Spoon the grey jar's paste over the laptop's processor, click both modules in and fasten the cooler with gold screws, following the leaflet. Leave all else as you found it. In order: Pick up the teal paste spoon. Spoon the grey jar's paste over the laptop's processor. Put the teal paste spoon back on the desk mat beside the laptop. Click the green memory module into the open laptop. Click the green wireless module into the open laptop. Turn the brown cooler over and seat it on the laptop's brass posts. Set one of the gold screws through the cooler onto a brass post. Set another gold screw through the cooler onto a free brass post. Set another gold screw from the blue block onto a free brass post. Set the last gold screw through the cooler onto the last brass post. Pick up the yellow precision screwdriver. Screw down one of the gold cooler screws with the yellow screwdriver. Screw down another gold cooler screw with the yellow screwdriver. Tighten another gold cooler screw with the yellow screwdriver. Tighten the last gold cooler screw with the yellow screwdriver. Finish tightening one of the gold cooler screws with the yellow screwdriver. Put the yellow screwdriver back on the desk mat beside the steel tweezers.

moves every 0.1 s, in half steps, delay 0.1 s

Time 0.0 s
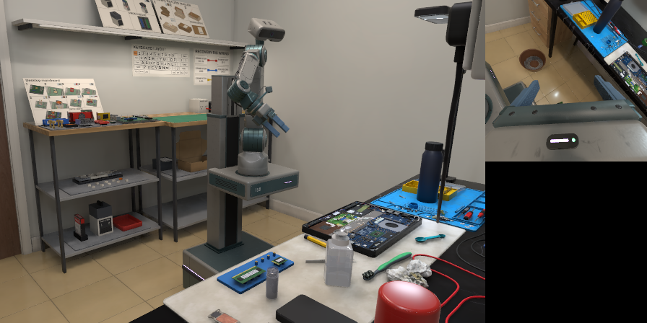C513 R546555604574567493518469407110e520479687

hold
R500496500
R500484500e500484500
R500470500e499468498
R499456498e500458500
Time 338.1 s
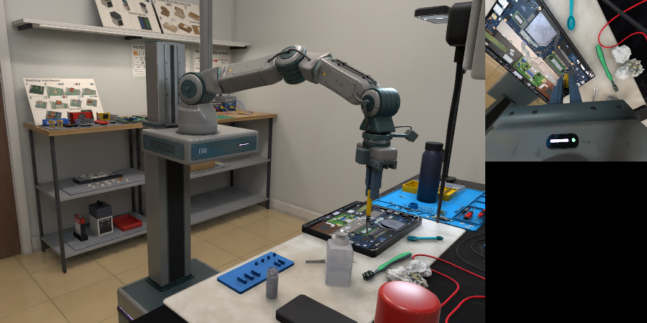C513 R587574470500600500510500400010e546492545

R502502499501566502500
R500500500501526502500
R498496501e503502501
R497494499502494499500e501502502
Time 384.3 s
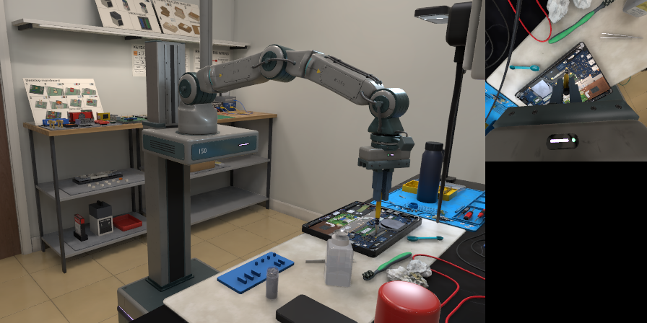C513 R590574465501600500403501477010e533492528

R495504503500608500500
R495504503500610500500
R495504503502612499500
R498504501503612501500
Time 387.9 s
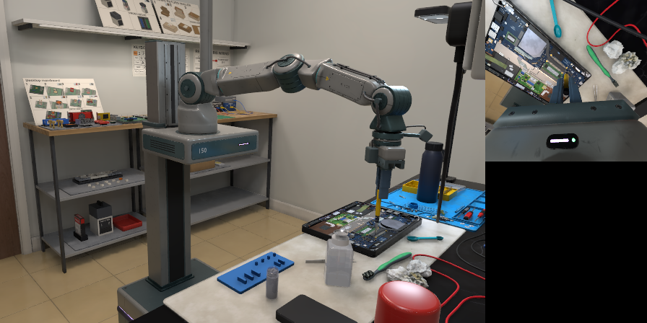C513 R591573467500600500511500401010e544498539

R501496512498390501500
R500498514498390501500
R503496515498390501500
R500498514498390501500e502482511
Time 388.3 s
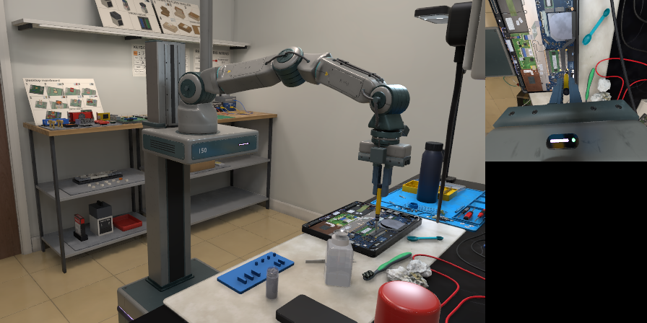C513 R591572469500600500579500439010e543494540

R501496516498390501500e504484509
R501498516498390501500
R502498513498390501500
R502498513498390501500
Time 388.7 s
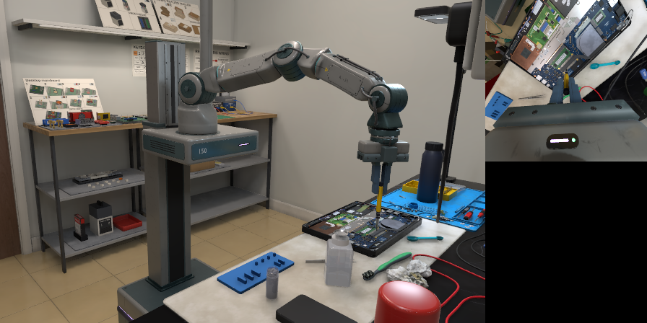C513 R592572472500600500599500515010e543489542

R506498513499390503500
R505498514498390501500
R504500512498390501500
R504498512498390501500e497488499
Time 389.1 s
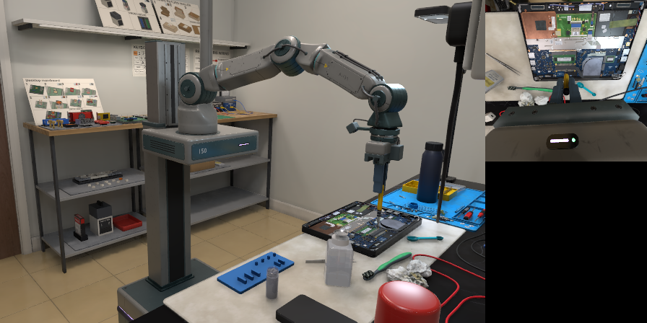C513 R592572475500600500557500582010e542486542

R508500512498390501500
R508502512498390501500
R507500510498392501500
R507500510498392501500
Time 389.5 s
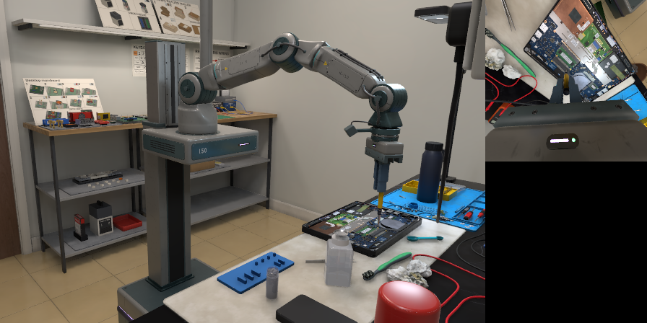C513 R594572477500600500481500598010e541483541

R508502509498390501500
R507502507498390501500
R506502505498390501500e493500490
R506502505500390500500e493500493
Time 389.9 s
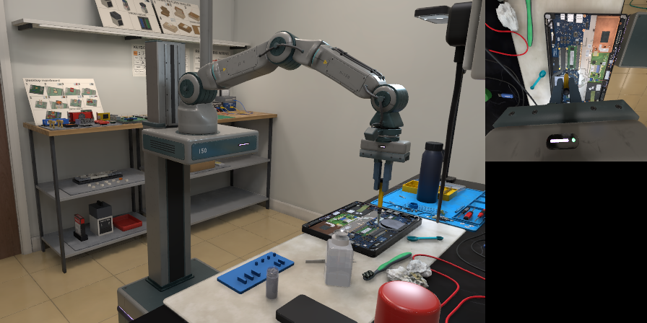C513 R595572479500600499416500554010e538482539

R506502505500390500500
R506502501498398501500
R503502501498434501500
hold
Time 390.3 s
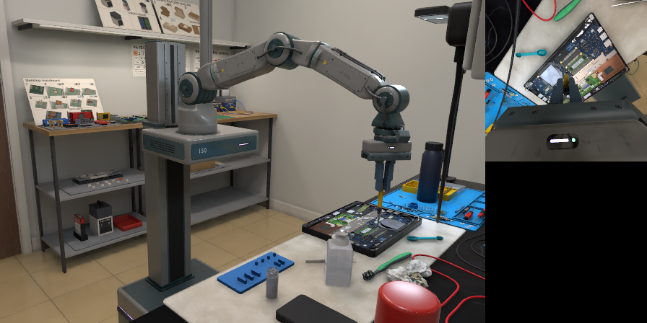C513 R597573480500600500402500482010e537483536

hold
R500498500
R500500500
R500504500
R499508498
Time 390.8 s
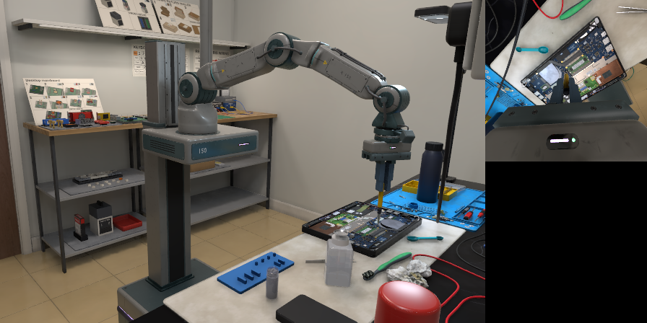C513 R597573480500600500402500478010e536483536

R499508498
R500506500
R500504500
R500504500500498500500
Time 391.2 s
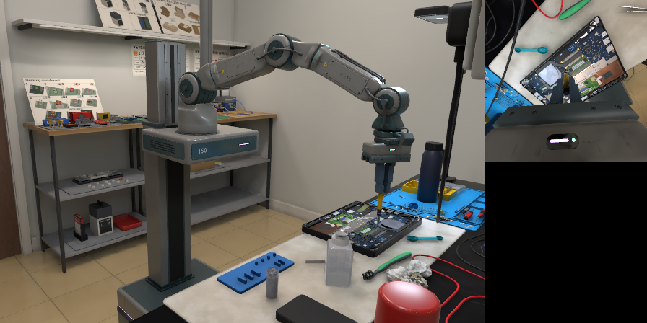C513 R597574480500600500402500478010e537484536

hold
hold
R499504498502546499500
R497504499502590499500
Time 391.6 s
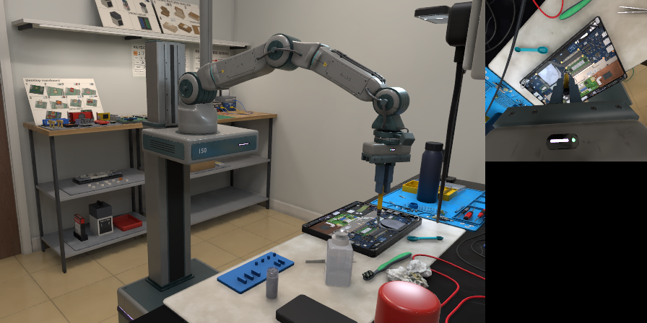C513 R597574480500600500403500477010e537484536

R494504499502608499500
R497504502500610500500
R497504502500612500500
R498504504500612500500e519502524
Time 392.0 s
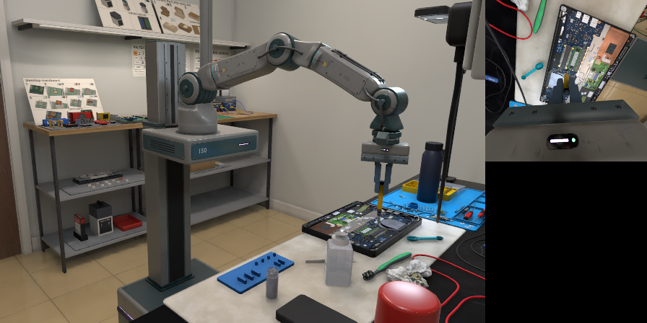C513 R596574480500600500411500546010e538483538

R497504502502612499500
R495504503502612499500
R498504504502612499500
R501504504501610502500
